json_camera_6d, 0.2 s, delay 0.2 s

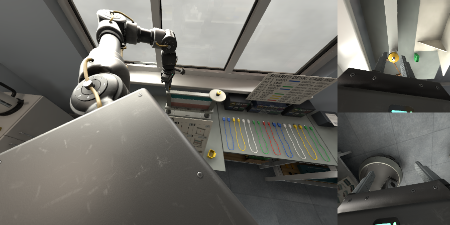R 239 853 580, 0 55 83, -17 82 -55, 110. L -2 -175 767, 0 55 83, -40 77 -51, 36. Base. Head 55 57. Camera 1608, 0 -55 -83
{"right": {"position": [0.239, 0.853, 0.580], "rotation": [0.985, 0.143, -0.093, -0.171, 0.820, -0.547], "gripper": 0.110}, "left": {"position": [-0.002, -0.175, 0.767], "rotation": [0.917, 0.334, -0.220, -0.399, 0.765, -0.505], "gripper": 0.036}, "base": [0.000, 0.000, 0.000], "head": [0.958, 0.988]}

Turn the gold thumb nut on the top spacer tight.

{"right": {"position": [0.239, 0.853, 0.580], "rotation": [0.985, 0.143, -0.093, -0.171, 0.820, -0.547], "gripper": 0.110}, "left": {"position": [-0.001, -0.174, 0.767], "rotation": [0.897, -0.370, 0.244, 0.443, 0.748, -0.494], "gripper": 0.036}, "base": [0.000, 0.000, 0.000], "head": [0.957, 0.988]}
